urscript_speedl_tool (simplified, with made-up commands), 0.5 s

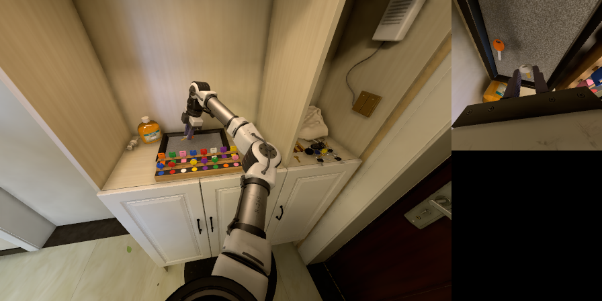R -180 385 616, -36 93 6, 49 24 -84, 25. Base. Head -12 38. Camera 457, 0 61 79, 100 0 0

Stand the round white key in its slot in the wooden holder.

speedl(in_tool([-0.066, 0.069, -0.064, 0.12, 0.46, -0.55]), a=5)
rq_move(254)
set_base([0.000, 0.000, 0.000])
set_head([0.00, 0.00])
